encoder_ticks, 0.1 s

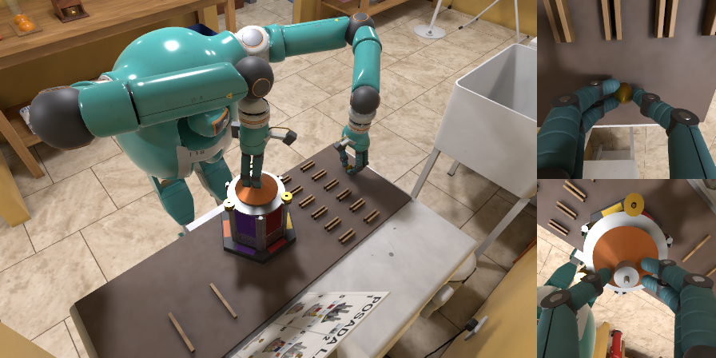R joints 136 52 -87 102 118 -88 127, 431 -45 223, 2 -2 -100, 64 -77 2, 34, tips 0 -26 146, 12 25 146, -12 25 147. L joints 89 85 -71 116 -87 80 -135, 445 299 35, 1 0 -100, -99 10 -1, 13, tips 0 14 146, 12 -16 147, -12 -16 147. Torso joints 428. Base. Camera 847 -362 777, -51 44 -74, 65 76 0
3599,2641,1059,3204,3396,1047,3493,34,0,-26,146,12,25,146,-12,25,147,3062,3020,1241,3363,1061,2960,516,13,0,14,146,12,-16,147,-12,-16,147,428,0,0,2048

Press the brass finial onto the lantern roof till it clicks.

3601,2642,1061,3202,3398,1044,3493,34,0,-26,146,12,24,146,-12,25,147,3063,3019,1242,3363,1062,2962,517,0,0,-16,127,12,8,135,-12,8,135,428,0,0,2048
